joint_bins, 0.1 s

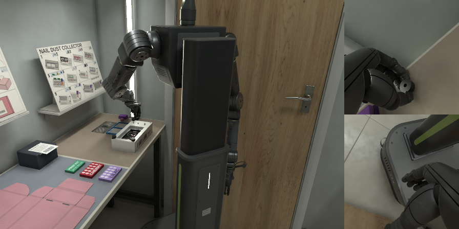R joints 1 22 -118 37 -31 -17 26, 0 -291 511, 28 -49 -82, -41 71 -57, 81, tips 13 -10 103, 18 89 104, 3 90 105, -11 90 102, -24 88 86. L joints 45 12 -69 49 61 -32 -16, 577 34 774, 0 0 -100, -70 71 0, 12, tips 12 -28 104, 20 -54 105, 5 -51 105, -8 -36 47, -18 -35 43. Torso joints 830. Base. Camera -882 588 1400, 81 -46 -36, -48 -88 2

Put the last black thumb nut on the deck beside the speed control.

128 128 128 128 128 128 128 255 128 128 128 128 128 128 128 128 128 128 128 128 128 128 128 120 130 144 143 108 117 138 0 128 128 128 128 128 128 128 128 128 128 128 128 128 128 128 128 128 128 128
